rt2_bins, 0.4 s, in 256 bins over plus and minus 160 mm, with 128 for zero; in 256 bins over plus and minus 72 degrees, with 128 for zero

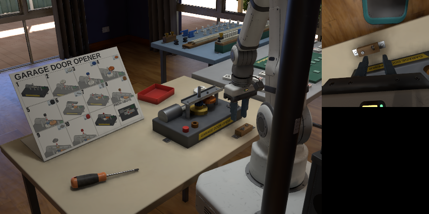R 350 -106 72, 1 0 -100, -5 100 0, 36. Base. Camera -491 636 645, 80 -41 -44, -47 -88 -3

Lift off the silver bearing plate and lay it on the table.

0 177 144 170 129 128 66 130 128 128 128
